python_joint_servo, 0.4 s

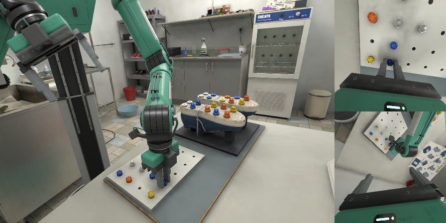R joints 24 5 -36 116 24 -102 60, 517 12 365, 31 36 -88, 15 90 42, 110. L joints 24 16 -40 69 27 -80 51, 561 177 38, 0 0 -100, -36 93 0, 19. Torso joints 901. Base. Camera 952 9 439, -82 42 -38, 48 88 -7
right.servo_j([0.417, 0.090, -0.622, 2.027, 0.424, -1.788, 1.054])
right.gripper.move(0.110)
left.servo_j([0.415, 0.276, -0.706, 1.207, 0.475, -1.394, 0.890])
left.gripper.move(0.019)
torso.move(0.901)
base.move(0.000, 0.000, 0.000)

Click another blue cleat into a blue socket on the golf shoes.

left.servo_j([0.414, 0.282, -0.703, 1.230, 0.478, -1.412, 0.895])
left.gripper.move(0.000)
